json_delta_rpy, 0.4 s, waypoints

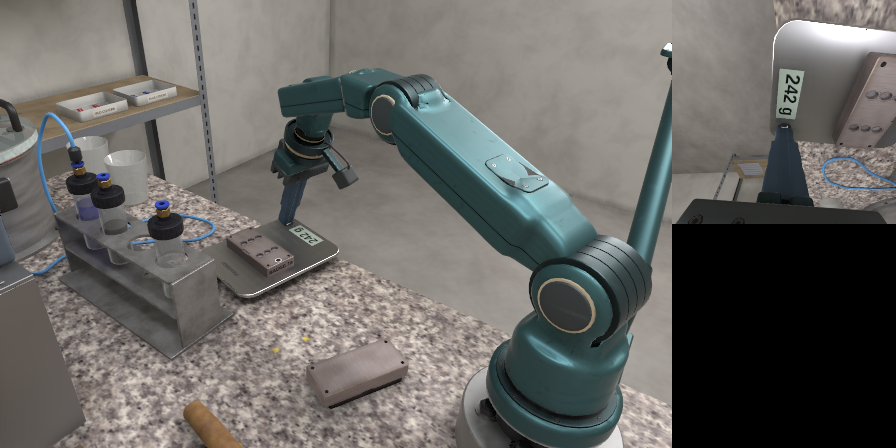R 455 -154 33, 33 -7 -94, 20 98 0, 0. Camera -16 375 449, 49 -70 -52, -81 -59 3

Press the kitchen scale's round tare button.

{"arm": {"position": {"x": 0.0, "y": 0.0, "z": 15.2}, "rotation": {"roll": 0.1, "pitch": 0.1, "yaw": 0.0}}}
